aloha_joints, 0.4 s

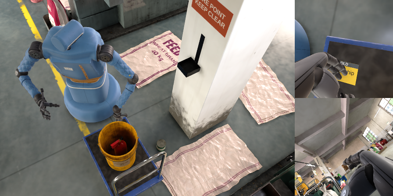R joints 23 43 -35 120 -130 -15 -124, 551 -99 695, 26 97 4, 89 -25 39, 96, tips 17 -13 122, 29 106 123, 6 107 125, -18 107 121. L joints 24 40 -55 80 23 -43 -142, 421 318 213, 70 -10 -71, 70 -10 71, 45, tips 18 -15 123, 26 -77 125, 6 -77 125, -15 -76 121. Torso joints 63. Camera 1448 570 2256, -55 0 -83, -4 100 2
[0.413, 0.697, -0.953, 1.400, 0.400, -0.756, -2.483, 0.47, 0.018, -0.015, 0.123, 0.026, -0.077, 0.125, 0.006, -0.077, 0.125, -0.015, -0.076, 0.121, 0.395, 0.747, -0.603, 2.092, -2.277, -0.260, -2.167, 1.00, 0.017, -0.013, 0.122, 0.029, 0.106, 0.123, 0.006, 0.107, 0.125, -0.018, 0.107, 0.121, 0.063]

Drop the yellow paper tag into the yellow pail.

[0.425, 0.680, -0.959, 1.357, 0.412, -0.736, -2.497, 0.47, 0.018, -0.015, 0.123, 0.026, -0.077, 0.125, 0.006, -0.077, 0.124, -0.015, -0.076, 0.121, 0.395, 0.747, -0.603, 2.092, -2.277, -0.262, -2.166, 1.00, 0.017, -0.013, 0.122, 0.029, 0.106, 0.124, 0.006, 0.107, 0.125, -0.018, 0.107, 0.121, 0.063]
